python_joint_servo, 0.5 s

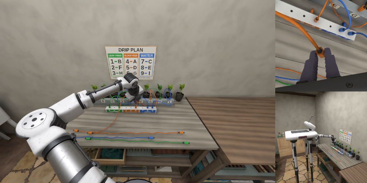R joints -62 101 81 112 -92 -75 -85, 764 7 1004, 35 -13 -93, 49 -82 30, 15. Torso joints 625. Base. Head 0 34. Camera 258 0 1435, 83 0 -57, 0 -100 0
arm.servo_j([-1.083, 1.766, 1.420, 1.958, -1.609, -1.307, -1.492])
arm.gripper.move(0.015)
torso.move(0.625)
base.move(0.000, 0.000, 0.000)
head.move(0.001, 0.601)

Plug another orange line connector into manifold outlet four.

arm.servo_j([-1.222, 1.724, 1.542, 1.978, -1.181, -1.044, -0.985])
arm.gripper.move(0.000)
head.move(0.003, 0.602)
